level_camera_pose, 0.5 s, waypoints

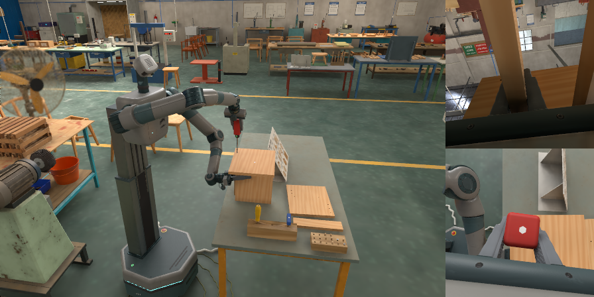R 89 749 1843, 15 87 47, 95 0 -31, 42. L 159 1022 1699, 97 -19 -17, 17 1 99, 18. Base. Camera 1220, -1 44 90, 100 1 0
R522687711515587547595500469042 L540755675597481483517501599018 B500500500

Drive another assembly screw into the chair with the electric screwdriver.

R522690711516587547595500468032 L540755675597481483517501598000 B500501500
